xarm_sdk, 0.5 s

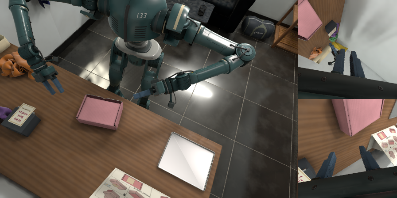R 469 -234 199, 31 57 -76, -17 82 54, 56. L 411 160 325, 55 -79 -27, 47 3 88, 13. Base. Camera 770 269 974, -49 -7 -87, -33 94 11
right.set_servo_cartesian([468.8, -233.9, 198.8, 144.7, 20.6, 177.7])
right.set_gripper_position(429)
left.set_servo_cartesian([411.1, 160.3, 325.0, 106.7, 22.7, 41.6])
left.set_gripper_position(104)
base.move(0.0, 0.0, 0.0)

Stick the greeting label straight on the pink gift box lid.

right.set_servo_cartesian([499.5, -322.9, 170.0, 131.4, 11.5, 135.4])
right.set_gripper_position(259)
left.set_servo_cartesian([411.2, 160.5, 325.0, 106.7, 22.7, 41.6])
base.move(-0.2, 0.0, 0.0)
